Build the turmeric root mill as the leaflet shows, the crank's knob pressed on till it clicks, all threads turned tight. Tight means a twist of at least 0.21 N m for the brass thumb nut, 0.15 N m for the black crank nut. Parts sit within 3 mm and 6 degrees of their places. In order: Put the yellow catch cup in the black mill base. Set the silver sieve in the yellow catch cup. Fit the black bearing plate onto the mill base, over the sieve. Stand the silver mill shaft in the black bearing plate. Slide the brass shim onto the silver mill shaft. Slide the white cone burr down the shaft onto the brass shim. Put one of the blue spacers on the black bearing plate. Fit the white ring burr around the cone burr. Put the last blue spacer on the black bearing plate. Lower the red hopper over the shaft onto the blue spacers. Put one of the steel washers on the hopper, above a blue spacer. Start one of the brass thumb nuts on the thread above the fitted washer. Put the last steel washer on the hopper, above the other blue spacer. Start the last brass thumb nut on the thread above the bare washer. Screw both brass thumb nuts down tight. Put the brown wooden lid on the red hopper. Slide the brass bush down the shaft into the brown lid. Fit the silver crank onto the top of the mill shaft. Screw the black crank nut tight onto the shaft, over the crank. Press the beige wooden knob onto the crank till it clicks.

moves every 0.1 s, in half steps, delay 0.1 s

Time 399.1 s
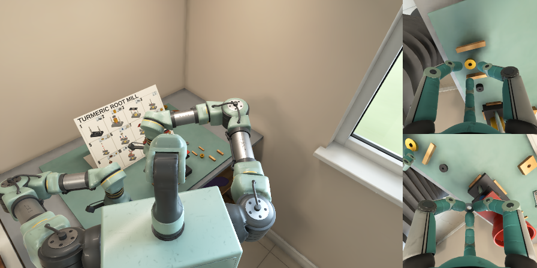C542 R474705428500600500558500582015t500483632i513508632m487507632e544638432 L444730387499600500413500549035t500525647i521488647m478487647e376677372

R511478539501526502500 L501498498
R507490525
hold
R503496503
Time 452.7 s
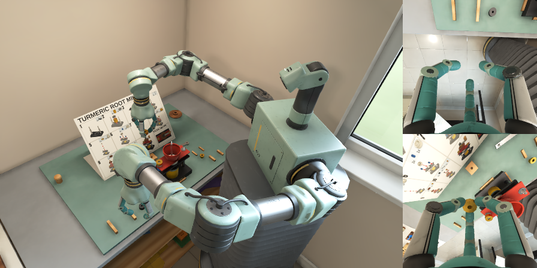C542 R458688460500600501586500448021t500482646i517509646m483509646e500636518 L468691371500600500522500598042t500528647i525486647m475486647e521627324

hold
hold
hold
hold
hold
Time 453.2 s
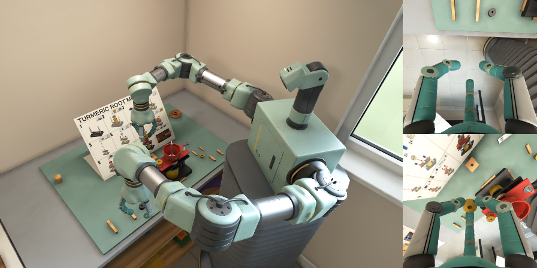C542 R458691458500600500586500448021t500482646i517509646m483509646e498638516 L468691371500600500522500597042t500528647i525486647m475486647e521627324

hold
R502498501 L503498497
hold
hold
hold
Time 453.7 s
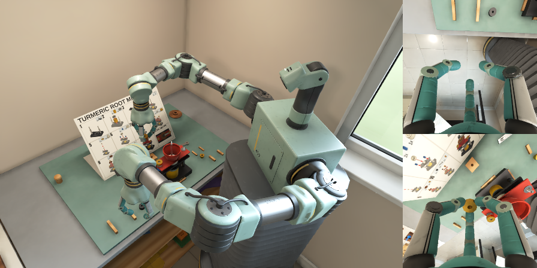C542 R458691459500600500586500448021t500482646i517509646m483509646e498638517 L468691371500600500522500597042t500528647i525486647m475486647e521627324

hold
B501500493
B502502479
B504503463
B506505448
B508505437
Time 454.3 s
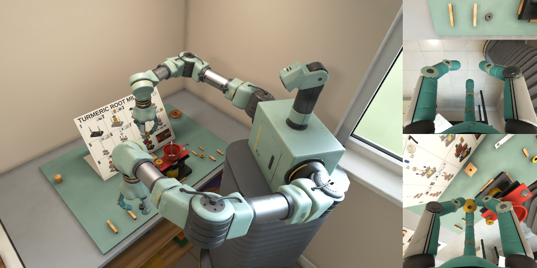C542 R460691465500600500583500444021t500482646i517509646m483509646e503638521 L465691376500600500527500596042t500528647i525486647m475486647e516627327

B509507428
B510507424
B510507422
B510506423
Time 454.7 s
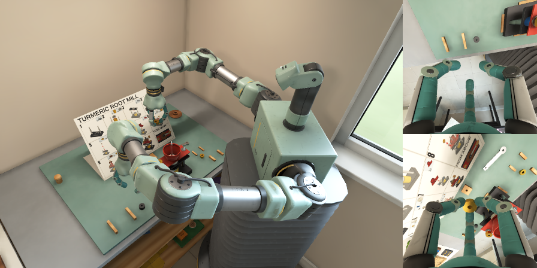C542 R469691487500600500571500429021t500482646i517509646m483509646e521638534 L457691399500600500545500589042t500528647i525486647m475486647e497627341

B509506429
B508505438
B506504450
B504503463
